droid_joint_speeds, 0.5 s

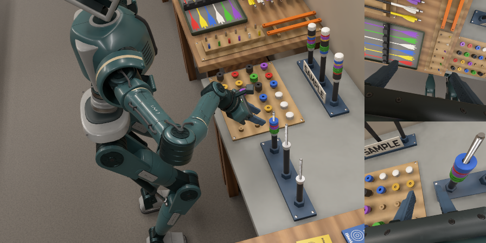R joints 99 75 -120 136 -148 59 81, 435 -276 899, 67 1 -74, 0 -100 -1, 44. L joints 136 38 -123 69 -57 102 -156, 507 302 1177, 0 0 -100, 0 -100 0, 110. Torso joints 362. Base. Camera 139 -1327 2049, 3 70 -72, 97 -20 -16

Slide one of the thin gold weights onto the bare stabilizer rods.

[-0.07, -0.74, 0.05, -0.70, 0.67, -0.10, -0.11, 0.60, 0.00, 0.00, 0.00, 0.01, 0.00, 0.00, 0.00, 0.00, 0.001, 0.000, 0.000, 0.000]
